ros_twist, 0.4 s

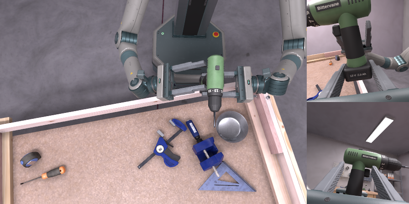R 604 -79 328, 0 84 54, 100 0 0, 74. L 601 -50 231, 1 -100 -8, -100 -1 2, 62. Camera 909 -225 1050, -28 -2 -96, -3 100 -1

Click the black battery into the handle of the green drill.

right_twist: {linear: {x: -0.038, y: 0.005, z: 0.063}, angular: {x: -0.83, y: -0.25, z: 0.00}}
right_gripper: {position: 0.074}
left_twist: {linear: {x: 0.000, y: 0.020, z: -0.047}, angular: {x: -0.03, y: -0.03, z: 0.07}}
left_gripper: {position: 0.052}
